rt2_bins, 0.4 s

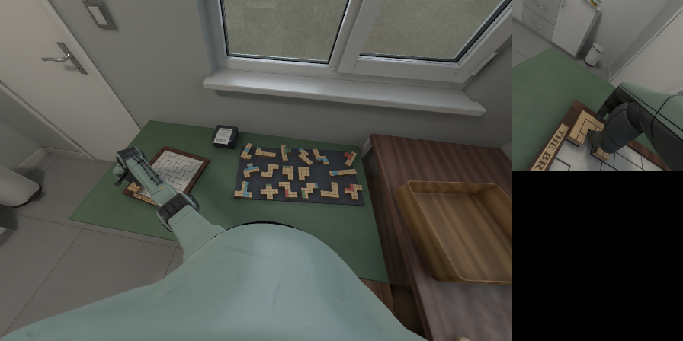R 467 675 39, 0 1 -100, 23 97 1, 10, tips 20 36 148, 21 77 150, 8 54 76, -14 52 68. Base. Camera 102 10 781, 57 7 -82, 13 -99 0

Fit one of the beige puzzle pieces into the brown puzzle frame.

0 128 128 128 128 128 128 229 127 110 133 126 145 133 128 128 128 128 128 128 128 128 128
